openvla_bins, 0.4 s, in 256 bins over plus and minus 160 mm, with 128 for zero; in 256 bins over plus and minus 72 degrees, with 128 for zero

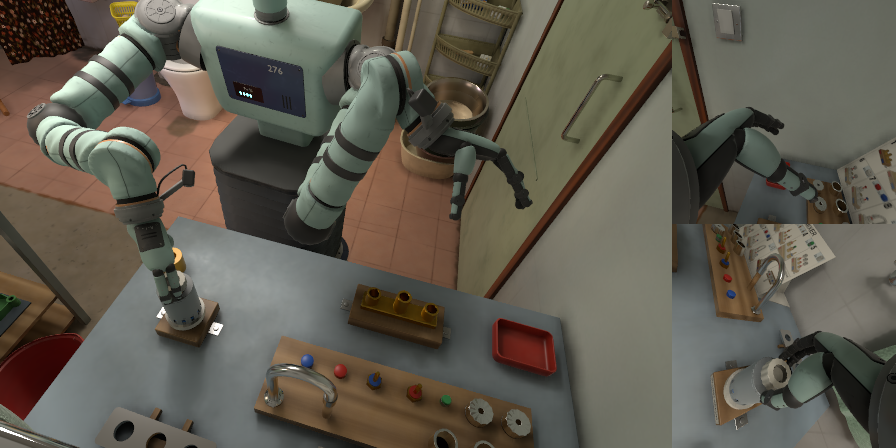R -267 91 619, -9 66 75, 37 72 -59, 47, tips 13 10 105, 18 69 105, 4 69 105. L 199 -23 490, 18 98 -4, -97 17 -19, 81, tips 13 10 103, 18 -89 104, 3 -89 105. Base. Camera 689, 9 -66 -75

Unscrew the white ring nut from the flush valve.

128 128 128 121 183 189 133 128 130 128 127 124 128 128 126 128 128 128 128 128 128 128 255 128 128 128 128 128 128 128 128 128 128 128 128
